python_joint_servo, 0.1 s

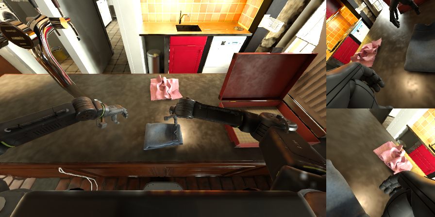R joints 59 36 -80 117 35 -80 67, 464 -58 116, -9 -2 -100, 97 22 -9, 70, tips 12 -2 104, 18 81 105, 3 81 105, -11 81 102, -22 78 90. L joints 54 73 -73 124 63 -45 15, 441 222 142, 0 0 -100, -77 64 0, 35, tips 13 -15 104, 18 -63 105, 3 -63 105, -11 -63 102, -23 -65 92. Torso joints 933. Base. Head 0 52. Camera 129 1 636, 61 0 -79, 0 -100 0
right.servo_j([1.029, 0.632, -1.402, 2.040, 0.604, -1.390, 1.176])
right.gripper.move(0.070)
right.move_thumb(0.012, -0.002, 0.104)
right.move_index(0.018, 0.081, 0.105)
right.move_middle(0.003, 0.081, 0.105)
right.move_ring(-0.011, 0.081, 0.102)
right.move_little(-0.022, 0.078, 0.090)
left.servo_j([0.948, 1.280, -1.272, 2.164, 1.097, -0.790, 0.263])
left.gripper.move(0.035)
left.move_thumb(0.013, -0.015, 0.104)
left.move_index(0.018, -0.063, 0.105)
left.move_middle(0.003, -0.063, 0.105)
left.move_ring(-0.011, -0.063, 0.102)
left.move_little(-0.023, -0.065, 0.092)
torso.move(0.933)
base.move(0.000, 0.000, 0.000)
head.move(0.001, 0.906)

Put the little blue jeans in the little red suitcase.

right.servo_j([1.119, 0.461, -1.557, 1.911, 0.606, -1.435, 1.414])
right.move_thumb(0.012, -0.001, 0.104)
right.move_index(0.018, 0.080, 0.105)
right.move_middle(0.003, 0.080, 0.105)
right.move_little(-0.023, 0.081, 0.089)
left.servo_j([0.947, 1.279, -1.272, 2.163, 1.096, -0.788, 0.263])
left.move_little(-0.023, -0.066, 0.092)
